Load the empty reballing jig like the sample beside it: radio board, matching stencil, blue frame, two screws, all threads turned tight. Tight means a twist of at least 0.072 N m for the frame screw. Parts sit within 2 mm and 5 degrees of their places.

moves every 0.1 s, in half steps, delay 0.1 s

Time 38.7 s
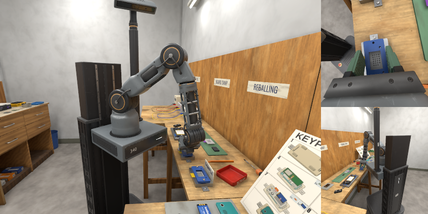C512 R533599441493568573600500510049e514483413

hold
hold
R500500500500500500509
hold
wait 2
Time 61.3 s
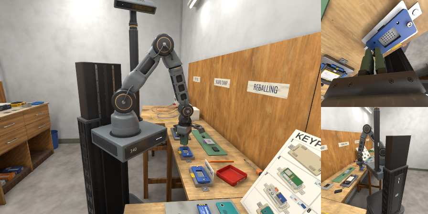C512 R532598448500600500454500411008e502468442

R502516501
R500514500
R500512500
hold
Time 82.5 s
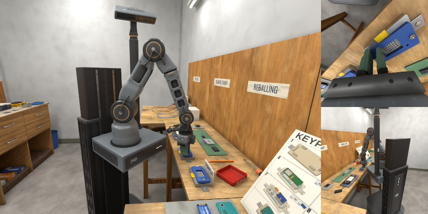C512 R531601428501600500545500589014e493475431

R539500474
R524500490
hold
R503500500
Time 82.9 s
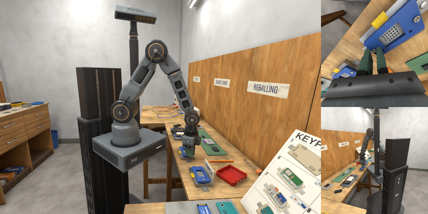C512 R537601425501600500546499589012e496477429

hold
R500500500
R500498500500500500540
R500488500500500500540
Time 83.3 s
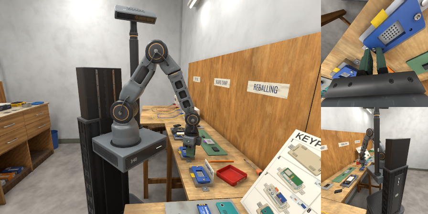C512 R537601425501600500546500589012e496476430

R504474498498496499540
R518462488494478498540
R536458474488458499540
R551464463483440500539
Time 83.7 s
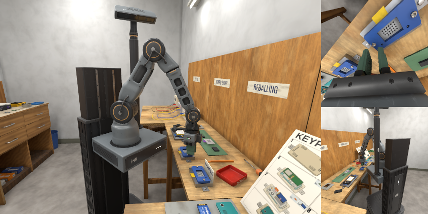C512 R540595424502600497537502593027e492474430

R562470456480430500500
R565474453479426502500
R565476453477426505500
R568480453475426507500
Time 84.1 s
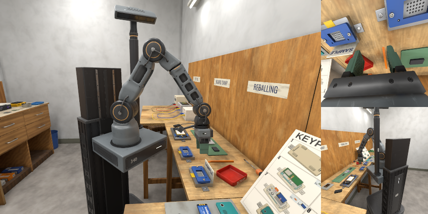C512 R553589415505599486487515598062e495476429

R572484451476426510500
R575492448475426511500
R577496447473428513500
R581502445473428517500
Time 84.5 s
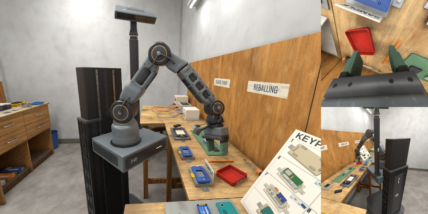C512 R568586404509596473438527573062e503481427

R586506441472428519500
R589514438472430522500
R588518440472432522500
R582520444474438523500
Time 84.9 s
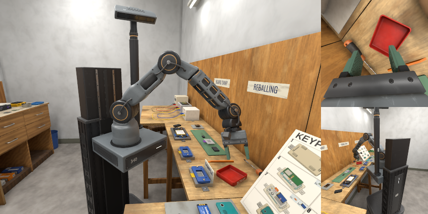C512 R586588392513591460407525527062e514493423

R573520449476448520500
R554516463482464514500
R534510477489478509500
R514504491495490504500
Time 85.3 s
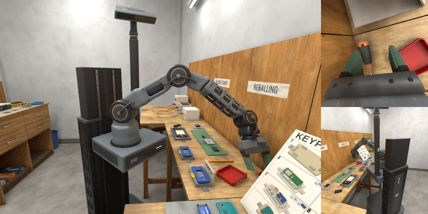C512 R600592383515586452401513492062e522504421

hold
hold
hold
R509504501500498497500
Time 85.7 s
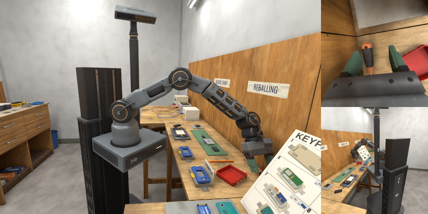C512 R601592382516586451401512489062e522504420

R516510504
R523520506500496497500
R524526505500496497500
R515530503
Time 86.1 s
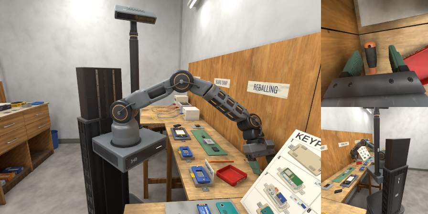C512 R605596383519585451402514486062e524509421

R507528500
R504526501
R504526501
R504524501
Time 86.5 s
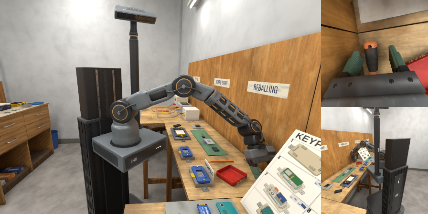C512 R606602383519585451402514486062e526513420

R503520500
hold
hold
hold
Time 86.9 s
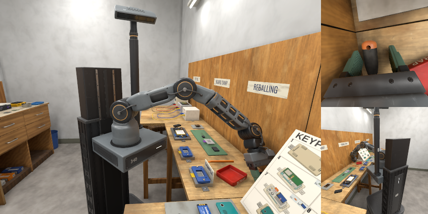C512 R607604383519585451402514486062e527515420

hold
R500500500500500500495
hold
R500502500
hold
R500500500500500500495
hold
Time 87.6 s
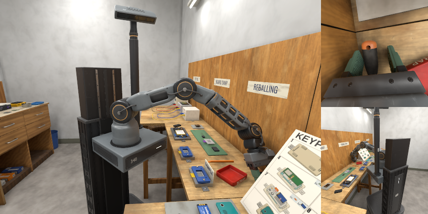C512 R607604383519585451402514486052e527515420

R500500500500500500495
hold
R500500500500500500495
hold
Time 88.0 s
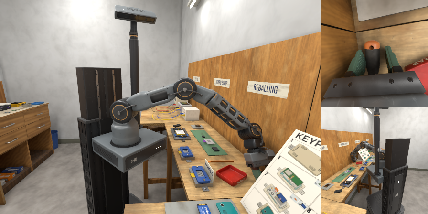C512 R607604383519585451402514486042e527515420

R497500500500500500495
hold
R500500500500500500495
hold
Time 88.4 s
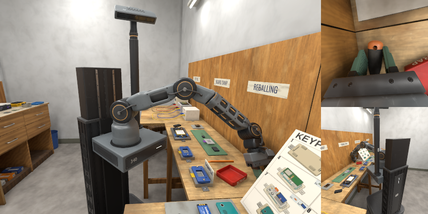C512 R607604383519585451402514486036e527515420

R500500500500500500495
hold
R498502499500500500495
R500502500500500500495
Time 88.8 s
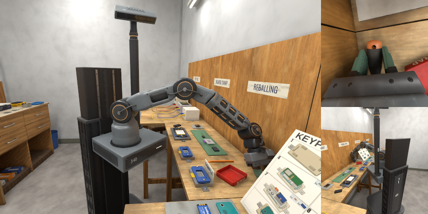C512 R607604383519585452402514487034e527515420

R498504499499500502504
hold
R498504499
R498504499500498500504
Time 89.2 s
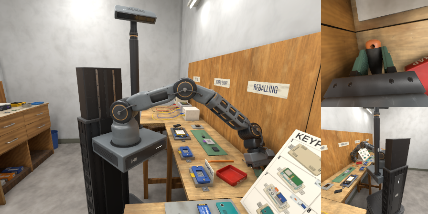C512 R607604383519585451402514487032e527515420

R497498500
R493486500
R488476516499502504500
R482472546500504507500
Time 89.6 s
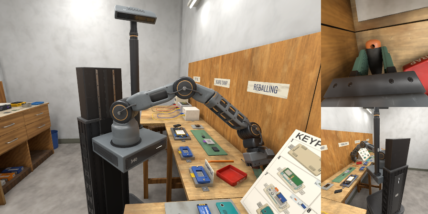C512 R605602384518585451402513486032e526512421

R476480574499506512500
R474490587499506514500
R476504584501506516500
R479518574501506513500
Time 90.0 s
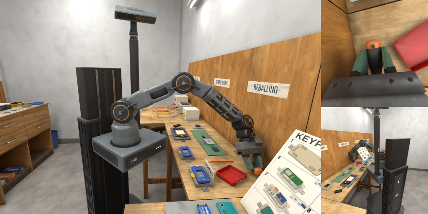C512 R600600400508586450401504490032e526509429

R485524551500504510500
R492524524
R499518504
hold
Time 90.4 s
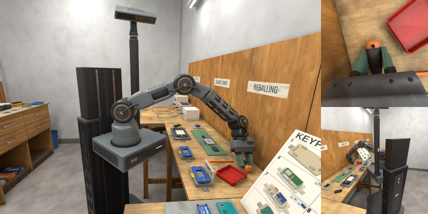C512 R598604407504586450400500492032e527512433

hold
R501502498500500500521
hold
hold
R501500498503500500500
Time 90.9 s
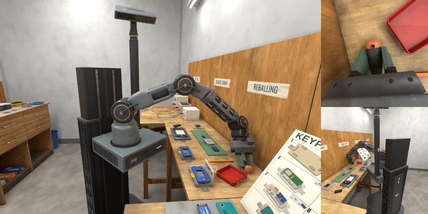C512 R598605407503586450400499492042e527512433

R500498500508500499500
R500500500520500500500
R497504500538502502500
R499506502555502503500
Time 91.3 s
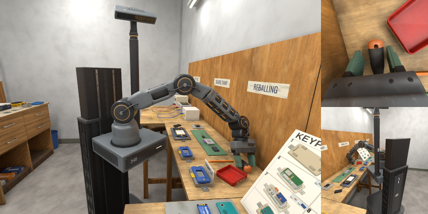C512 R598605407503591459400500492053e526511430

R500506503569502503500
R499504504576502503500
R501502506574502504500
R502500504565502502500
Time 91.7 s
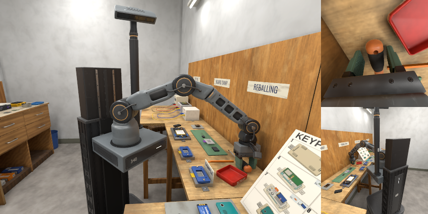C512 R598606408500600506400500495053e526514418

R500500503548500502500
R499498502530500502500
R499498502516500502500
hold
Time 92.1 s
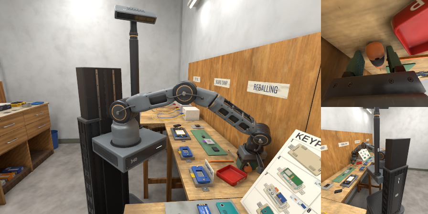C512 R598606409499593536400500496053e527519412

hold
hold
R495500496498504499500
R492500494
